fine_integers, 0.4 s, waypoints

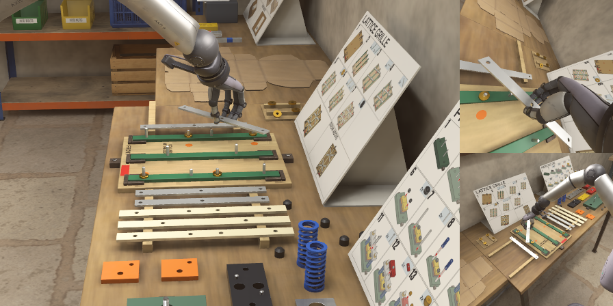R 582 -180 76, -5 8 -100, 86 51 0, 15, tips 13 25 104, 18 53 105, 3 53 105, -11 53 102. Base. Camera 113 -1562 628, 30 86 -40, 94 -33 1
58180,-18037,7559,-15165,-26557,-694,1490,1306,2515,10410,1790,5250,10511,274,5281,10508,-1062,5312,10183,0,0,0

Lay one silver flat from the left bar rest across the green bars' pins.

58963,-24893,5937,-19542,-23724,-855,3,1353,4338,9797,1689,4238,10206,347,4789,10331,-1031,5163,10117,3,7,2
